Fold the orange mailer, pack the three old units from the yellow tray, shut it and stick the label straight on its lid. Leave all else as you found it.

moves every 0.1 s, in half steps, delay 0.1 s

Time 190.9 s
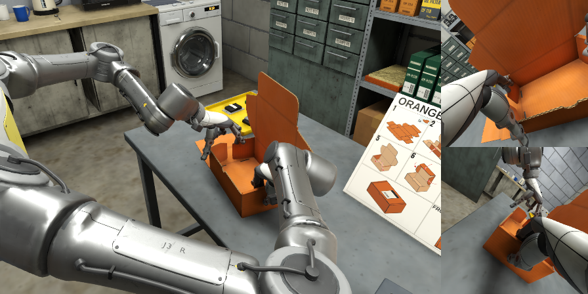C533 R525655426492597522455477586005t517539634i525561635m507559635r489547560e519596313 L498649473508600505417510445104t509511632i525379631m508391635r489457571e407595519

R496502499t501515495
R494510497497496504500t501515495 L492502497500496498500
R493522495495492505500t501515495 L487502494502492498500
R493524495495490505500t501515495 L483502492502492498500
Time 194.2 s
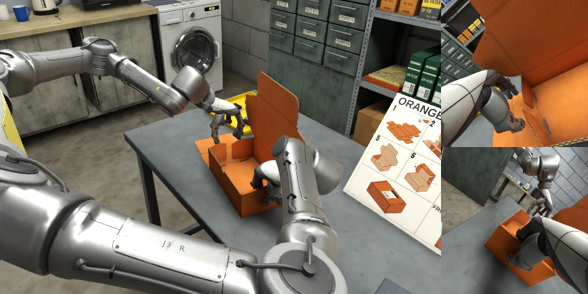C533 R525655426489597520448477582005t517540634i525562635m507559635r489547559e519597316 L502648488500600500415500447055t513485634i526414636m507414635r489457572e403591522

Rt501514495
Rt501514495
Rt501514495
Rt501514495
Rt501514495 L500502498
Rt501514495 L503502492
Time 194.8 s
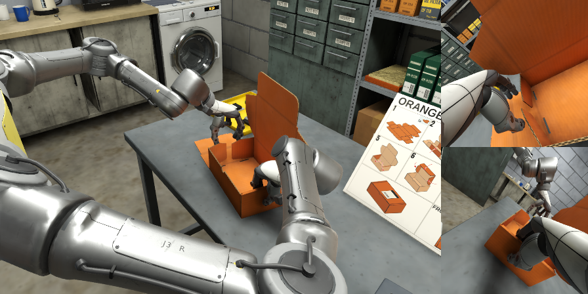C533 R525655426489597520448477582005t517540634i525562635m507559635r489547559e519597316 L502649489501600500415500447055t513485634i526414636m507414635r489457572e403591522

Rt501514495 L506502485
Rt501514495 L507500479
Rt501514495 L509500475
Rt501514495 L510502473
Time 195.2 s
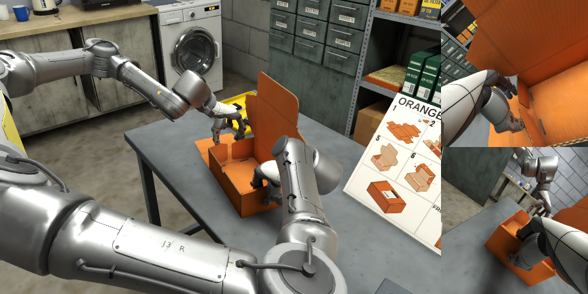C533 R525655426489597520448477582005t517540634i525562635m507559635r489547559e519597316 L504649485501600500415500447055t513485634i526414636m507414635r489457572e406592520

Rt501514495 L510502473
Rt501514495 L510502473
Rt501514495 L509502479
Rt501514495 L506502483
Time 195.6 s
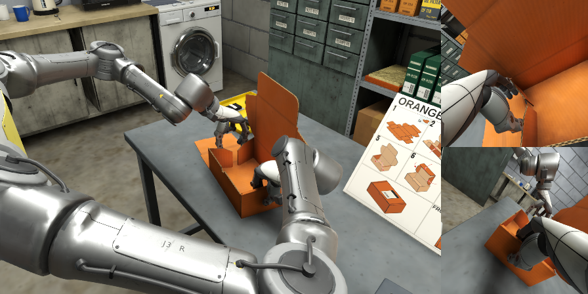C533 R524655426489597520448477582005t517539634i525562635m507559635r489547559e519597316 L506650480500600500415500447056t513485634i526413636m507414635r489457572e409594518

Rt501514495
Rt501514495 L500500498
Rt501514495 L497500506
Rt501514495 L492500515
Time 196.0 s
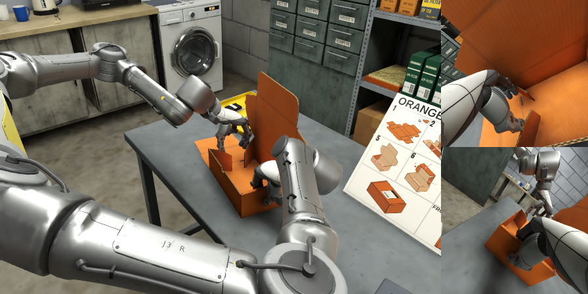C533 R524655426489597520448477582005t517539634i525562635m507559635r489547559e519597316 L507650478500600500415500447055t513485634i526413636m507414635r489457572e411594517

Rt501514495 L486498528e486488510
Rt501514495 L482496540
Rt501514495 L482490544
Rt501514495 L482480540
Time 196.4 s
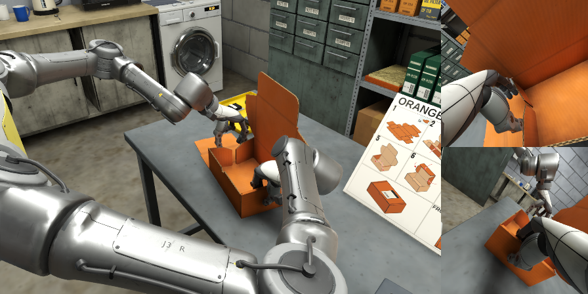C533 R524655426489597520448477582005t517540634i525562635m507559635r489547559e519597316 L504649483501600500415500447055t513485634i526414636m507414635r489457572e407592519

Rt501514495 L485470534
Rt501514495 L488464529
Rt501514495 L491466523
Rt501514495 L492472517
